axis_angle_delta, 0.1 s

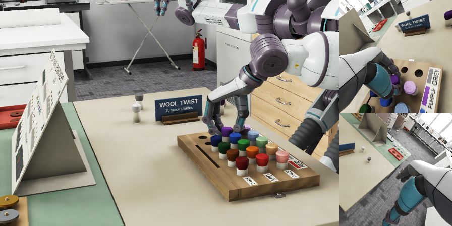R 470 -364 1157, 0 0 -100, 100 0 0, 119, tips 21 -14 152, 30 130 154, 6 130 155. L 794 339 905, 0 -1 -100, -48 88 -1, 21, tips 22 -35 153, 34 -77 155, 9 -77 155. Base. Camera 1621 1328 1366, -52 -80 -30, -83 55 -4

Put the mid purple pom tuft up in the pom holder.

right position: 0.0 0.0 0.0; thumb: 0.0 0.0 0.0; index: 0.0 0.0 0.0; middle: 0.0 0.0 0.0
left position: 0.0 0.0 0.0; gripper: 3.6; thumb: 0.0 0.8 0.0; index: 0.0 -0.9 0.0; middle: 0.0 -1.0 0.0
